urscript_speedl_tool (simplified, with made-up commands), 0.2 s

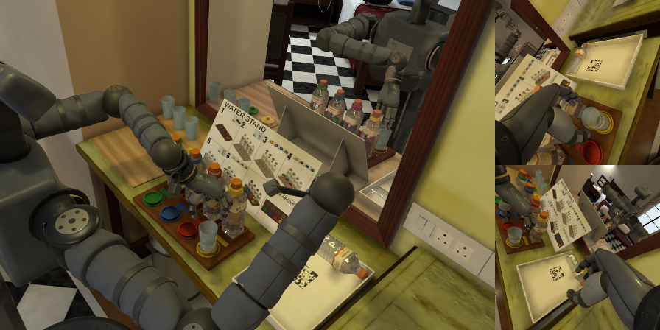R 178 654 626, 0 100 0, 18 0 98, 24, tips 15 20 124, 15 74 126, 6 44 74, -10 40 66, -22 39 60. L -44 815 813, 0 100 1, -99 0 -12, 60, tips 15 -9 125, 24 -84 126, 6 -84 126, -10 -41 65, -22 -40 58. Base. Camera 966, 5 62 79, 100 -7 0

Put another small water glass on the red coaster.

right: speedl(in_tool([0.000, 0.000, 0.000, 0.00, 0.00, 0.00]), a=5)
right: rq_move(192)
right: set_thumb([0.000, 0.000, 0.000])
right: set_index([0.000, 0.000, 0.000])
right: set_middle([0.000, 0.000, 0.000])
right: set_ring([0.000, 0.000, 0.000])
right: set_little([0.000, 0.000, 0.000])
left: speedl(in_tool([-0.067, 0.004, -0.223, 0.01, 0.00, -0.13]), a=5)
left: rq_move(96)
left: set_thumb([0.000, 0.000, 0.000])
left: set_index([0.000, 0.000, 0.000])
left: set_middle([0.000, 0.000, 0.000])
left: set_ring([0.000, 0.000, 0.000])
left: set_little([0.005, 0.002, 0.008])
set_base([0.000, 0.000, 0.00])
